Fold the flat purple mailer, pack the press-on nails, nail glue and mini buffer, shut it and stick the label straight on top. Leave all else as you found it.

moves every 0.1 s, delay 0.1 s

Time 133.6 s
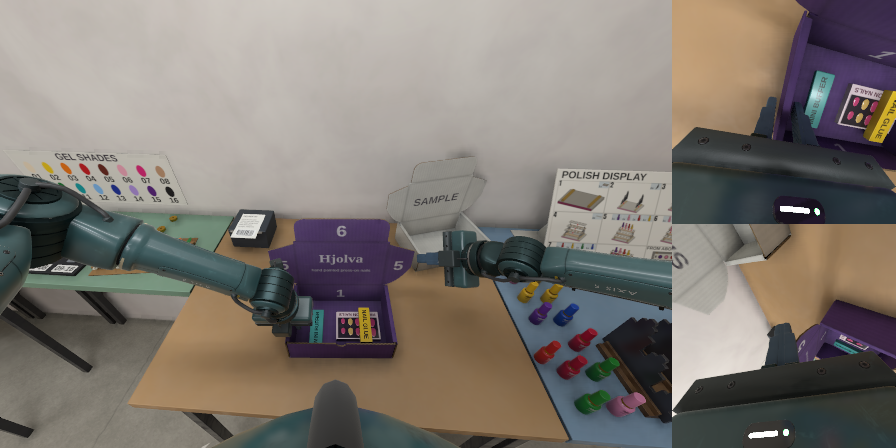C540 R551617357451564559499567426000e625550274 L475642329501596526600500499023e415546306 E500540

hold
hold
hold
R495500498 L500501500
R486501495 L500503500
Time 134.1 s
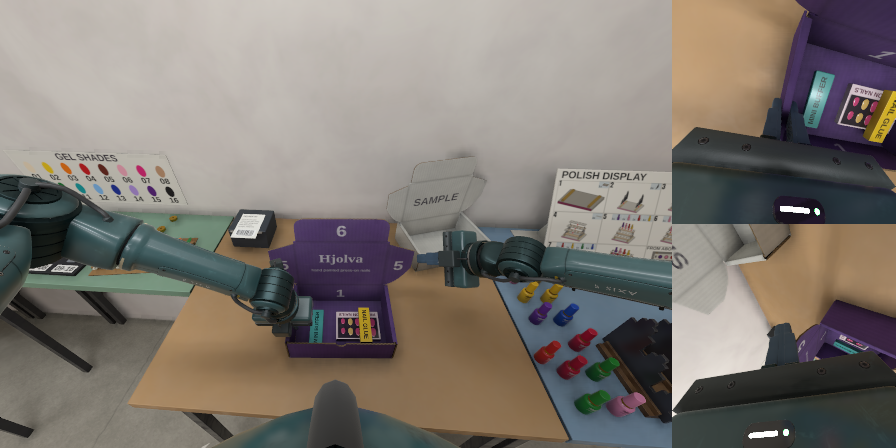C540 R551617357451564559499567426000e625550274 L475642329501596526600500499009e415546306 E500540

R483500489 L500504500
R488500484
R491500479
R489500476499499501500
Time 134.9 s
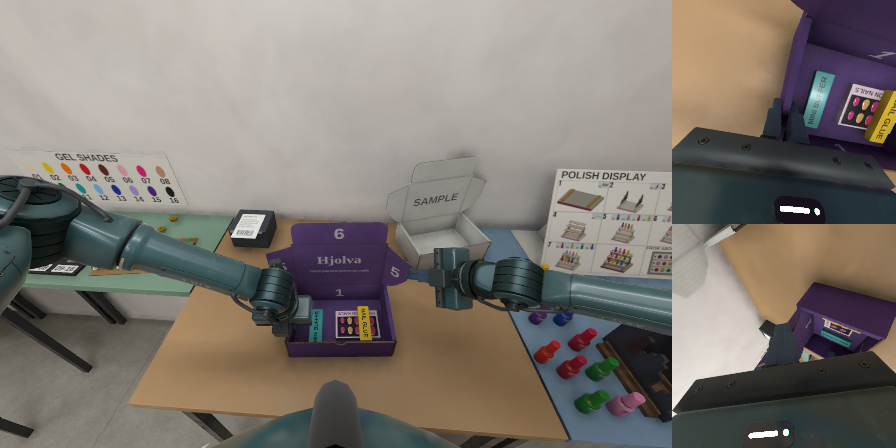C540 R542616344451565559499567426000e626556270 L475642329500596526600500500009e415546306 E500540

R475498494500513485500
R474497497500514484500
R475498500500513486500
R476498504500510489500
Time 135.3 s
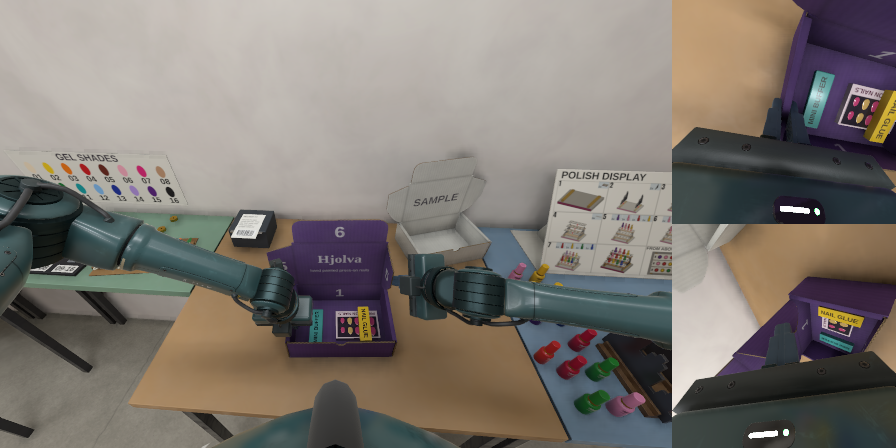C540 R533616340473571565500567426000e617563280 L475643329500596526600500500009e415546306 E500540

R479499508500507492500
R481500511500505494500
R483500513500503496500
R484500516
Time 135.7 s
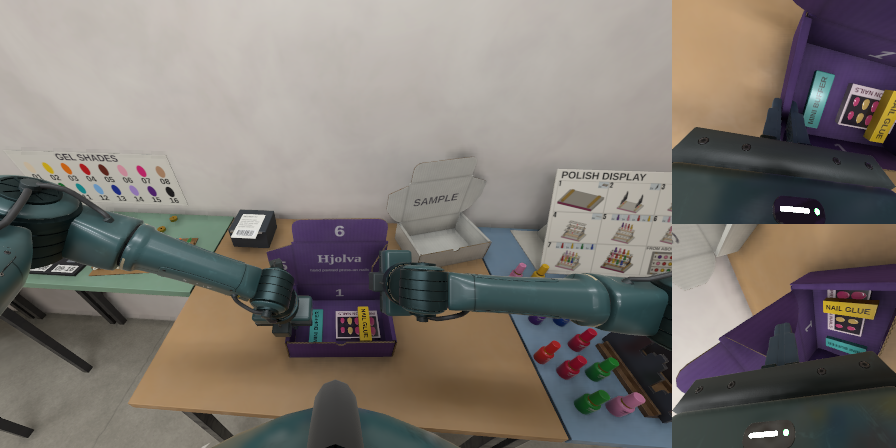C540 R524615343490574567499567426000e603568292 L475642329500596526600500500009e415546306 E500540

R487501517
R491501517
R495501514
R498500509
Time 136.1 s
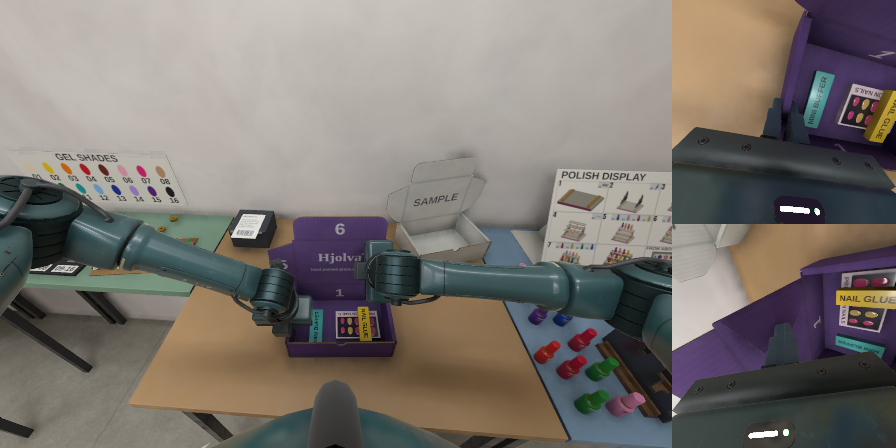C540 R519616349492574567499567426000e596568297 L475642329500596526600500500009e415546306 E500540

R502500498
R507499484
R515500475
R522500474
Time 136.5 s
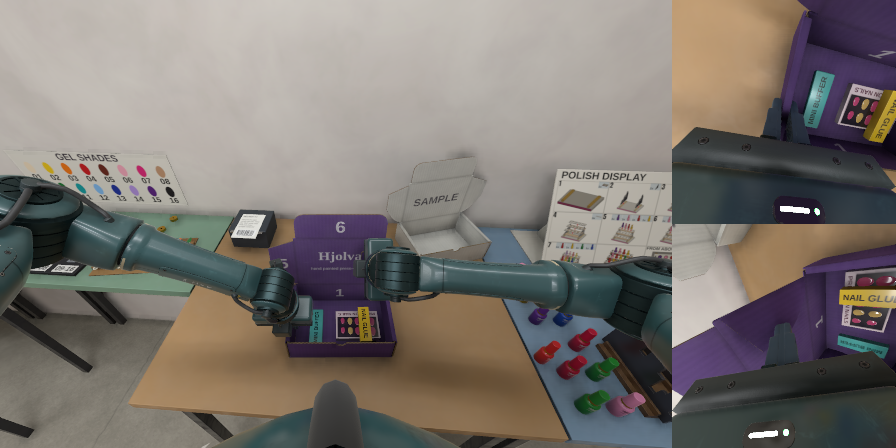C540 R520615348492574567500567426000e597568296 L475642329500596526600500500009e415546306 E500540

R528501478
R533500484e530490479
R527503488498494496528
R513507489495482489500
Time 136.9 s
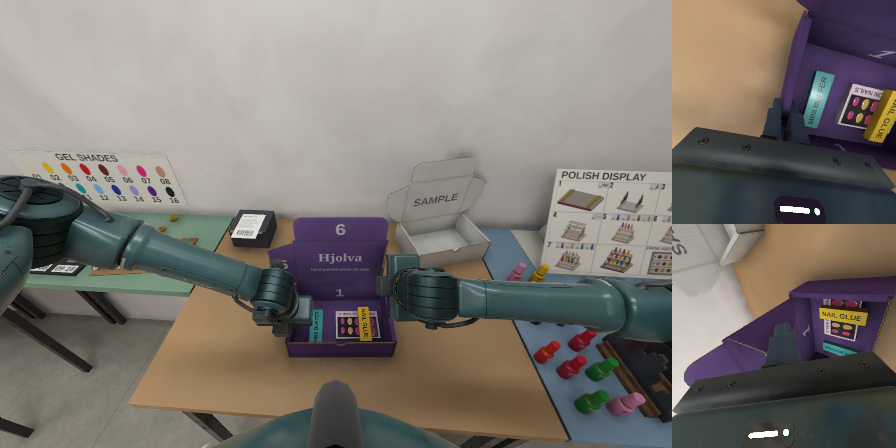C540 R531615339492574567500567426000e609566288 L475642329500596526600500500009e415546306 E500540

R502510489493473483500
R499511489493469481500
R498512489493469481500
R498512488493469481500
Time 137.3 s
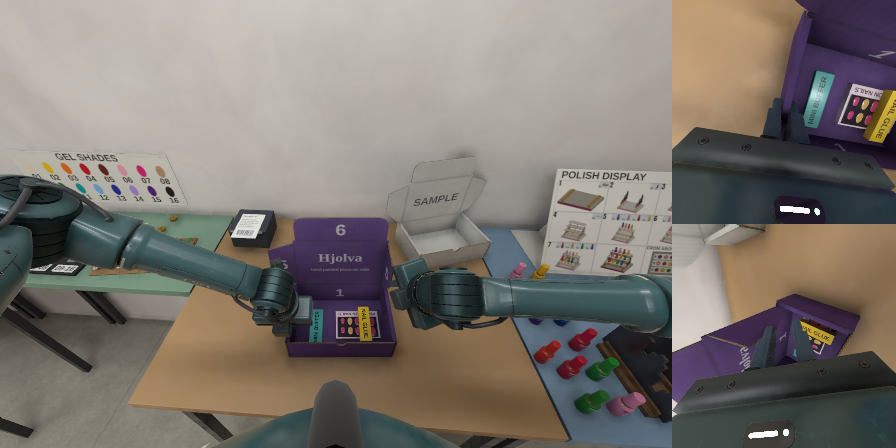C540 R534618334487581557537558427028e613560287 L475642329500596526600500500009e415546306 E500540

R498511488493469481500
R499511489493469481500e492485512
R498511489492469482500e489485514
R498511489492469481500e485487516
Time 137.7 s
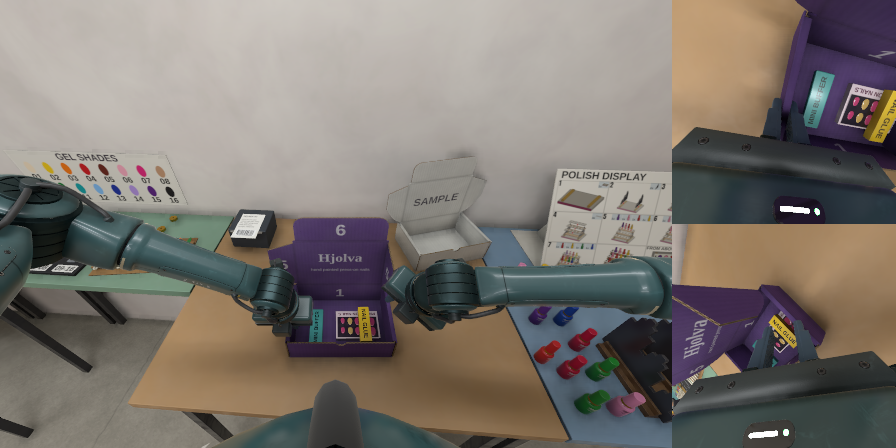C540 R533622330487589545574539445028e611555290 L475642329500596526600500500009e415546306 E500540

R499512489493470481500e483491516
R499514489493470482500e479491517
R499520494494476485500e482499514
R500527502497487492500e485508509
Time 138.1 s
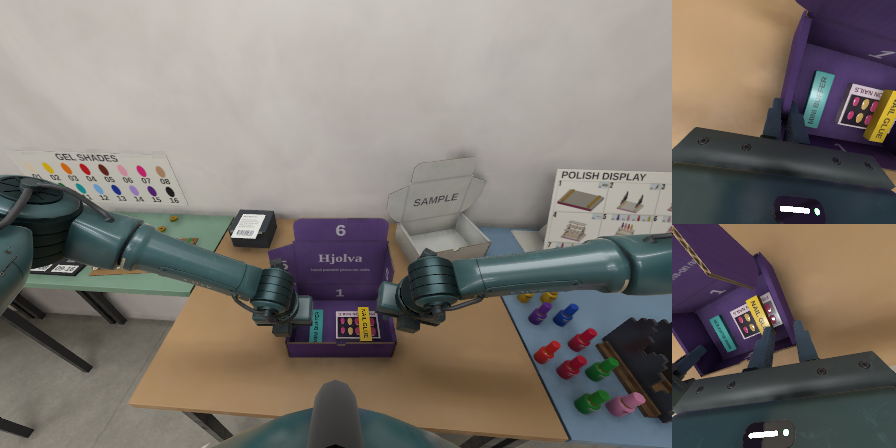C540 R532628324496596529599508487028e604550297 L475643329500596526600500500009e415546306 E500540

R500532506499495497500
R500530508
R500523506
R500511504
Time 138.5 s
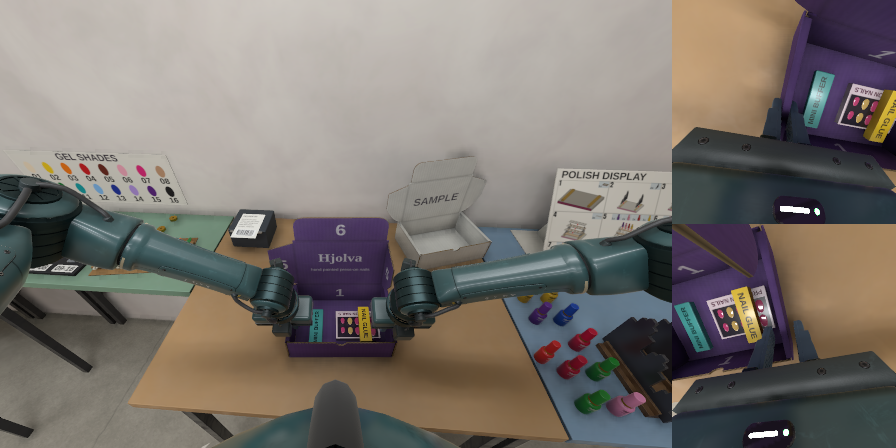C540 R532638325500597526600500500028e599554300 L475642329500596526600500500009e415546306 E500540

hold
hold
R500500500
R500500500500500500479 L501503499500501500517
L503501497
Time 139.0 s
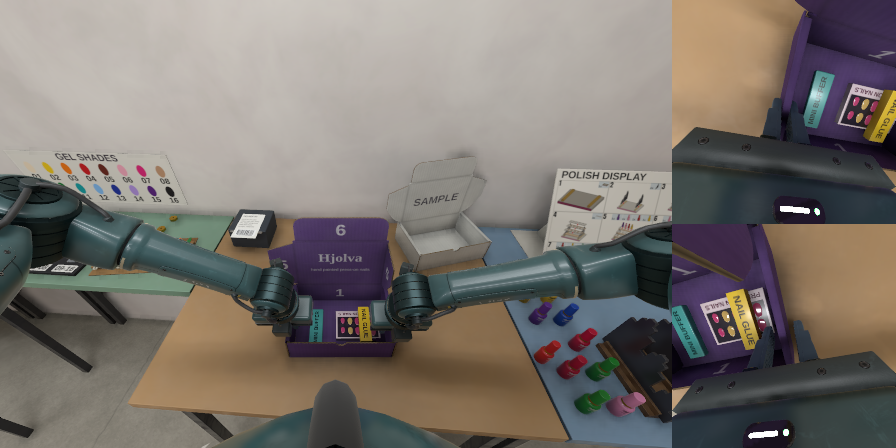C540 R532643326500597526600500499028e598556300 L475642329500596526600500500009e415546306 E500540

L503500497
R500500500 L501498499500500500500
L500489497
L500472493
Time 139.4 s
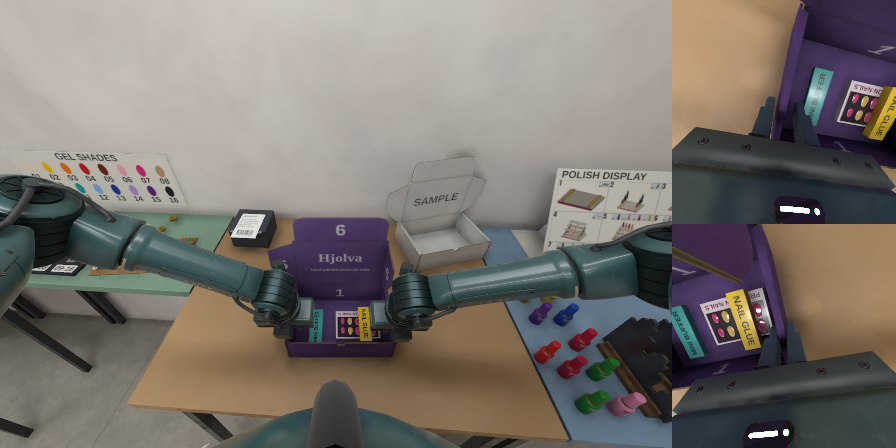C540 R532643326500597526600500499009e598556300 L476642328500596526600500499026e415546306 E500540

L498462493500496496474
L493465500499489489500
L489476508498481482500e461491479
L486484516498476477500
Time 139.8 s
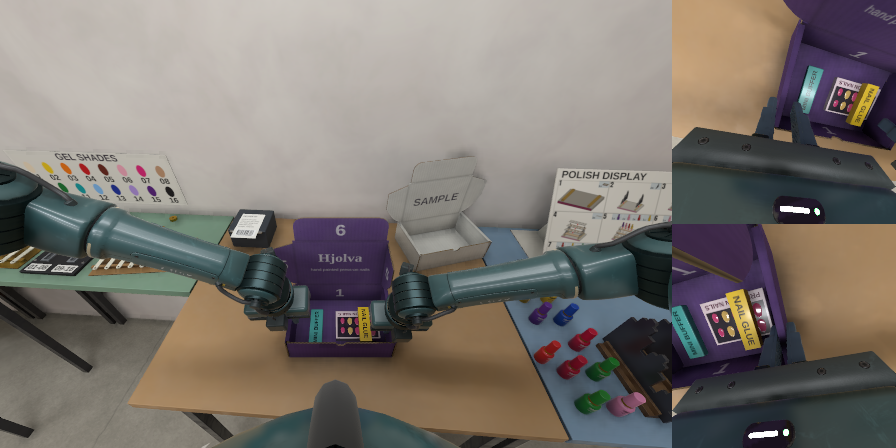C540 R532643326500597526600500499009e598556300 L474629326505596526600493506016e408539303 E500540

L485489519499473475500
L484490520499472474500
L485490520499472473500
L485491520499472473500
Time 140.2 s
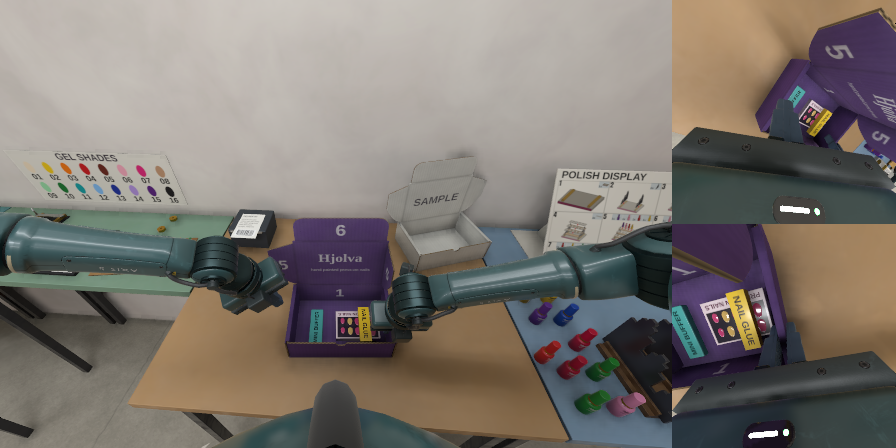C540 R532643326500597526600500499009e598556300 L469624333528591531582461541000e391541291 E500540

L484491520498472474500
L484490520498472474500
L485490523499473474500
L485491529499474475500
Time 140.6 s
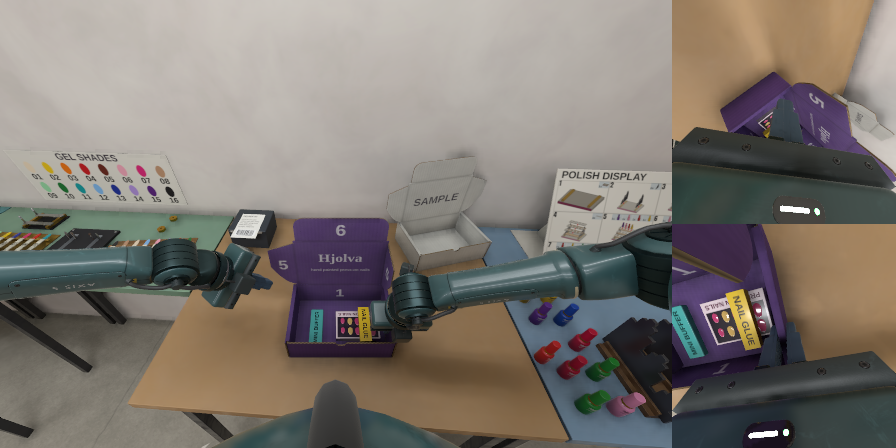C540 R532643326500597526600500499009e598556300 L462619342545577544539438568000e381547278 E500540

R500501500 L487493534499480481500e499509496
R500503500 L491496537500489490500e507499511
R500504500 L502498528e510497516
L515500511
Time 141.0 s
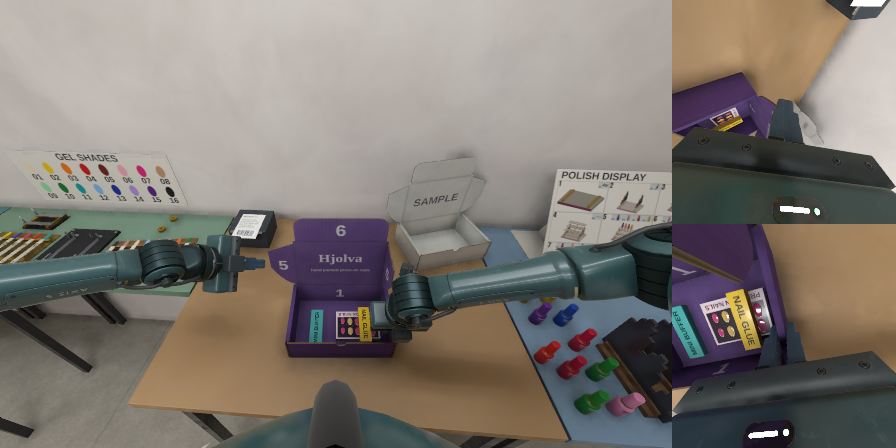C540 R532643326500597526600500499009e598556300 L457617355551565557501433574000e380551276 E500540

L519500494500500500500
L513500484
L507499479
L509500476
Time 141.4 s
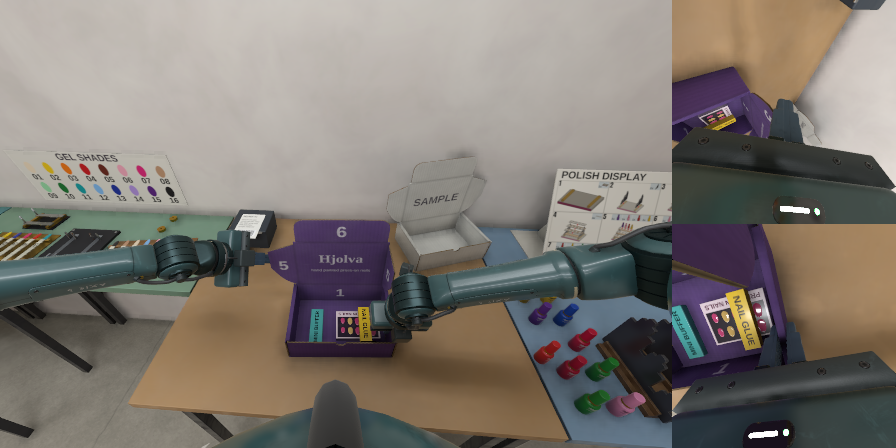C540 R532643326501597526600500499009e598556300 L462616355550564558500433574000e382554278 E500540

L514500476
L518500477
L522500482499497504500
L524499488500491511500
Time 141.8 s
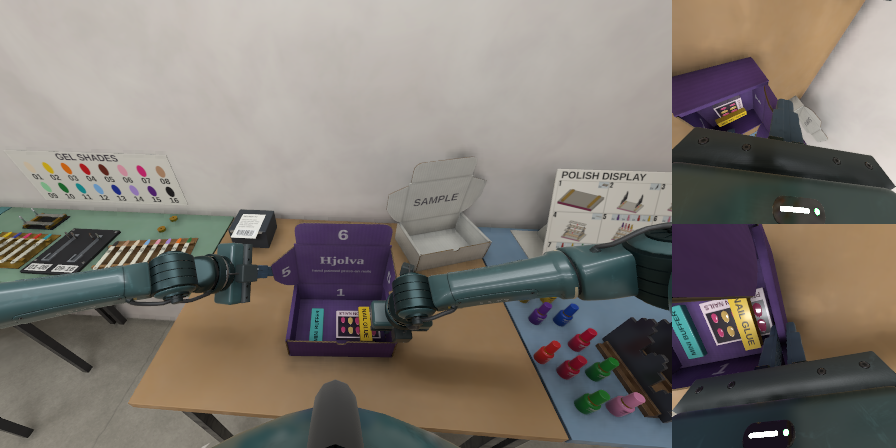C540 R532643326500597526600500499009e598556300 L465616347550564558500433574000e380557274 E500540

L525498492500487515500
L526498495500486515500
L525498499500488513500e540511536
L524498502501490511500e541507533
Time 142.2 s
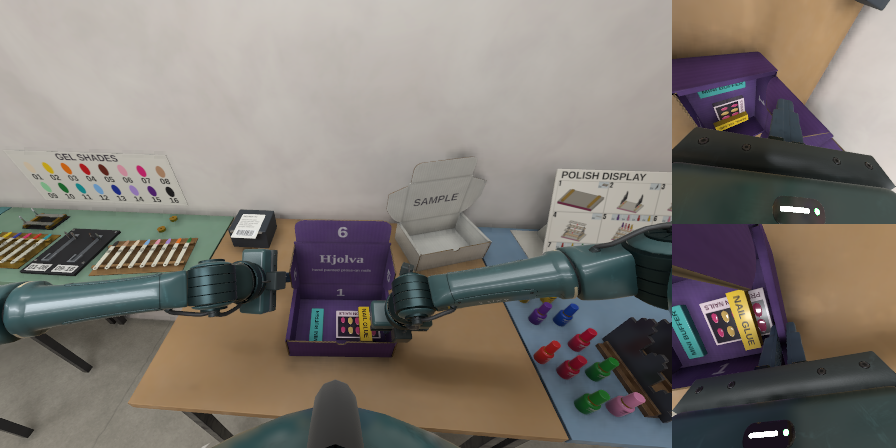C540 R532643326500597526600500499009e598556300 L475615342528572564500433575000e390565284 E500540

L521498506501493509500
L520499509500495506500
L518500512500498504500
L517501515
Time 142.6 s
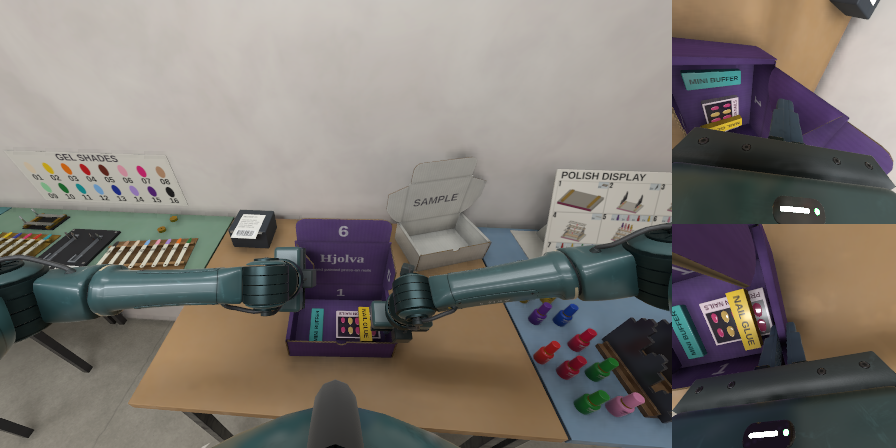C540 R532643326500597526600500499009e598556300 L484615345511574567500433574000e405567295 E500540

L514501517
L510501517
L505500513
L502500507
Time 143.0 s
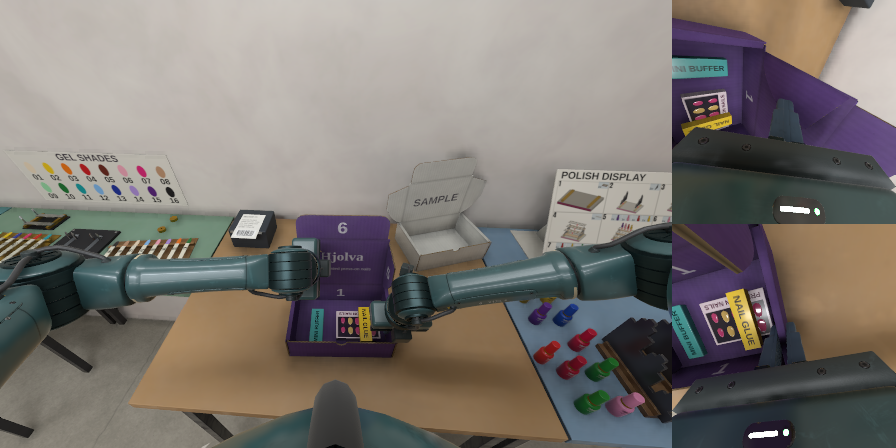C540 R532643326500597526600500499009e598556300 L489615350509574567501433574000e412567299 E500540

hold
hold
hold
L501500502
L500500501
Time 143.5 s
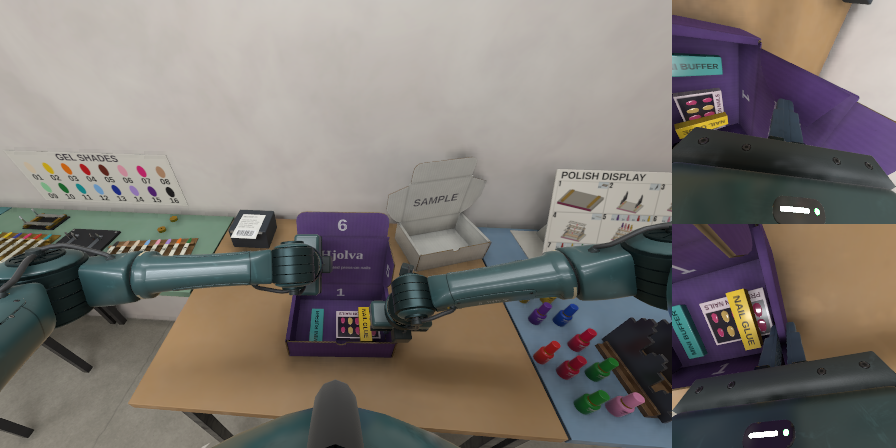C540 R532643326500597526600500499009e598556300 L490615353509574567501433574000e412567299 E500540

L495500491
R500504500500500500517 L488500479
R500502500 L480500474499499500500
R500500500 L475500476
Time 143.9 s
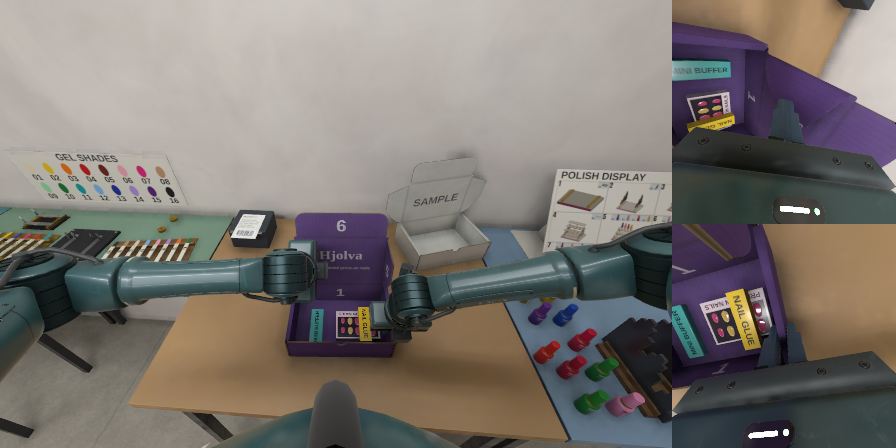C540 R532643326500597526600500499011e598556300 L488615348510574567501433574000e409567298 E500540

L469500481
R500496499 L468497486500500500530
R500483495 L480483490495500500500
R500468492500501501474 L497466492490500500500
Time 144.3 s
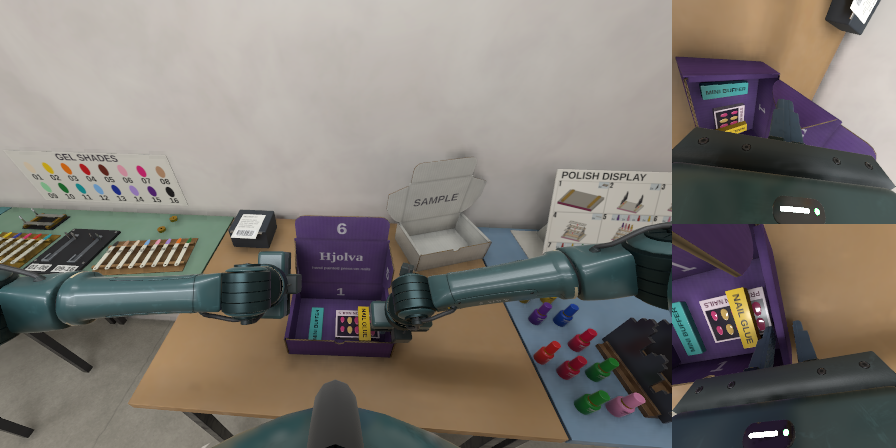C540 R532642326501597526600500499026e598556300 L475614339509574566500434575002e398566290 E500540

R504465495497506505500 L512450493486500501500e511468520
R509473500494512510500 L523445493483500502500
R514486507491518515500 L538453500482499503500
R516496513489523519500 L553465508482499503500
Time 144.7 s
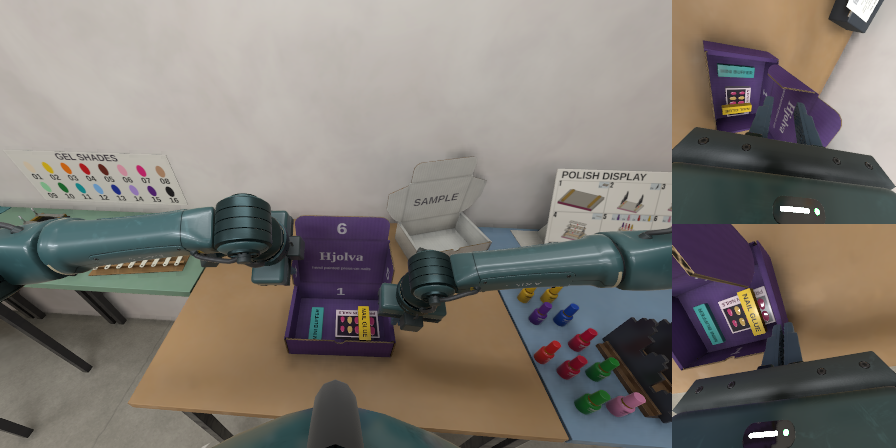C540 R534629325494598521599509487000e605550297 L480593337508587550501450587030e401554296 E500540

R518501516487526521500 L562474513483499504500
R518501516487526521500 L563479515484499504500
R516501516487526520500 L560482517486499503500
R513502517487525519500 L554484520488499503500
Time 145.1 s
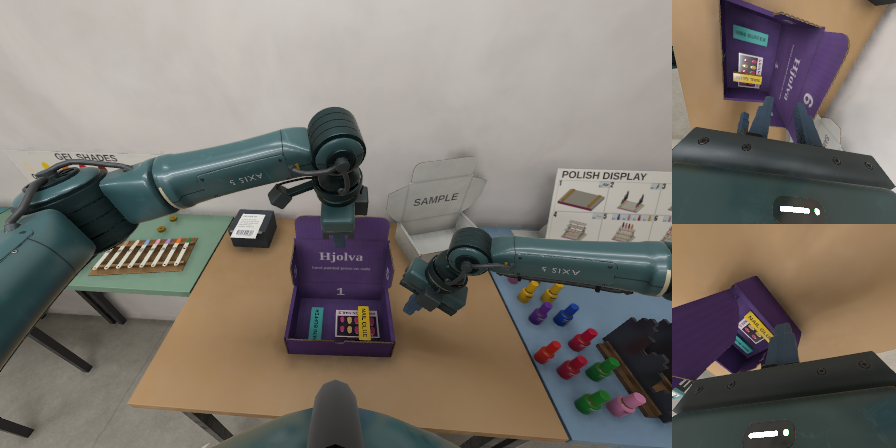C540 R541629331471595510581530449000e615551287 L505583343502596527501473596030e429545310 E500540

R508504520485524518500 L535492526492499502500
R503506523482524518500 L515500530
R497508525479523518500 L502504523
R494509526478522517500
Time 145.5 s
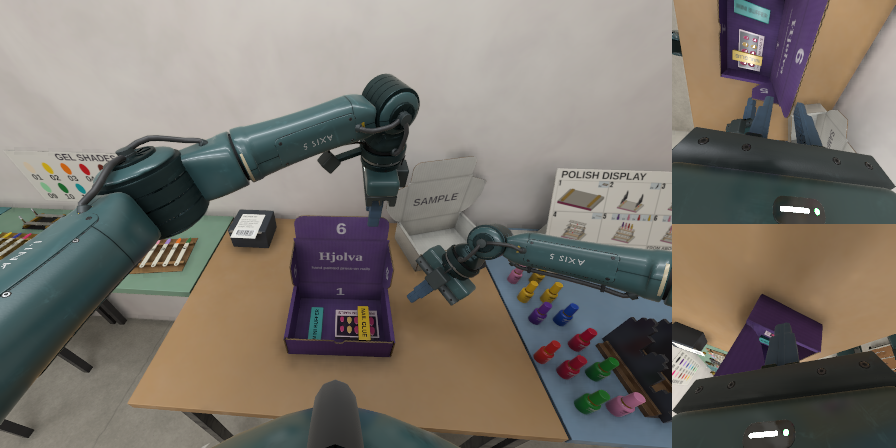C540 R544631340449586502548531418000e617556283 L518580353500599517501483599030e452540311 E500540

R493509527478522517500
R493509527478522517500
R494509526479521516500 L499500501500500500500
R494508524481519514500
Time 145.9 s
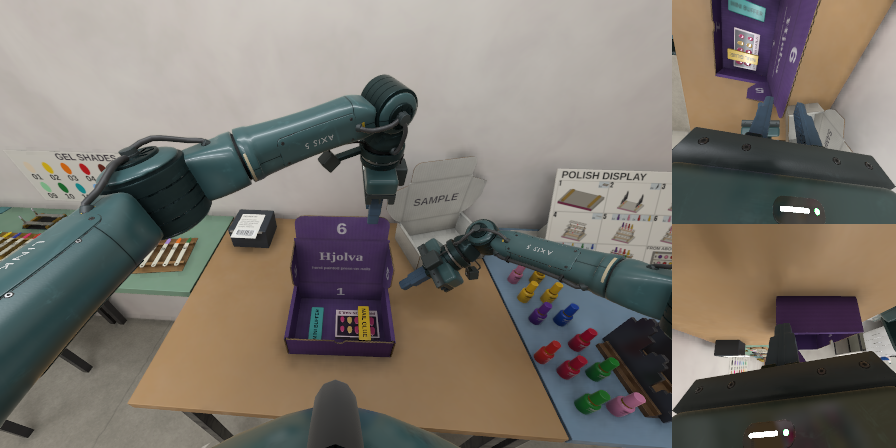C540 R541634351429570496514509401000e608565289 L518580354500598518501482598030e452540311 E500540

R497505516488513509500
R499502506
hold
hold
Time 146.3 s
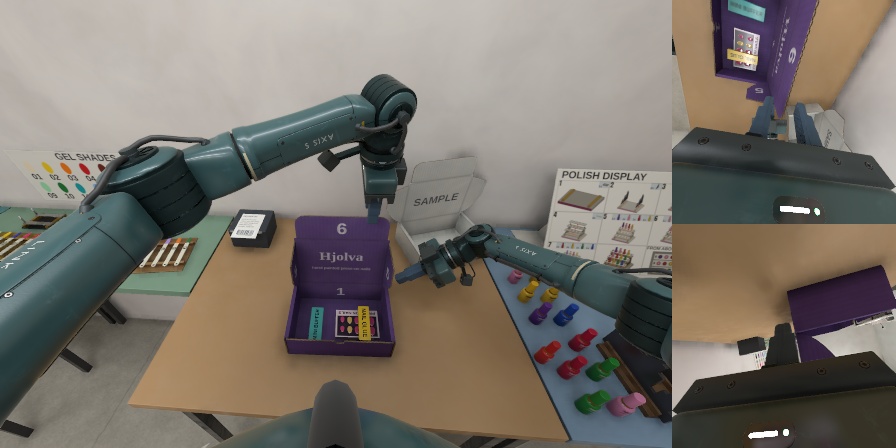C540 R540636356421561497499495400000e601571292 L518580354500598518501482598030e452540311 E500540

hold
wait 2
R501500501
hold
hold
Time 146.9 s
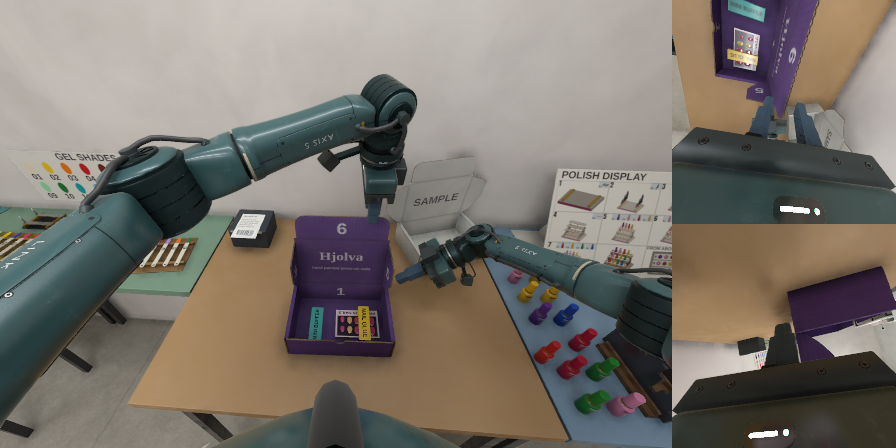C540 R541636356421562498499495400000e602571292 L518580354500598518501482598030e452540311 E500540

hold
R484509503500502500500 L500500502500502500500
R468517506500503500500 L500503504499503500500
R462520504 L500516503497502500500
R467516502 L500528501495501500470
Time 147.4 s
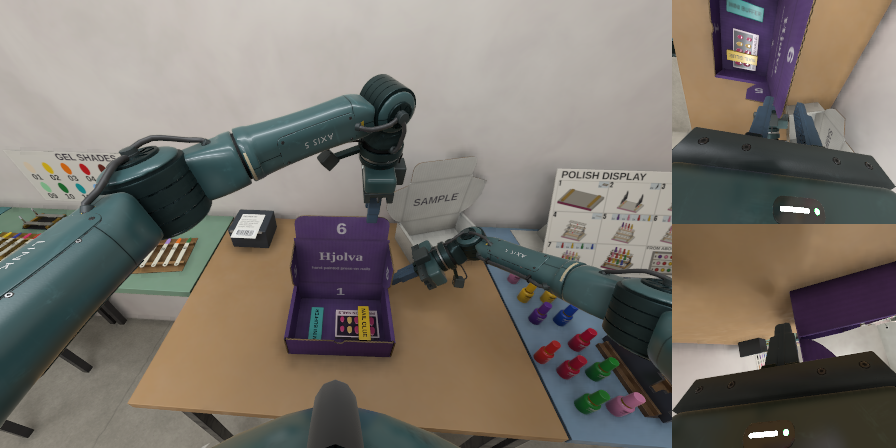C540 R534640357421561499497495400000e597574293 L518580355500599517503483598030e453540311 E500540

R479511497 L501522498494500500500
R491504495e499499501 L500509498494500500500
R499501496 L500501497499500500500
L500501497505500500500
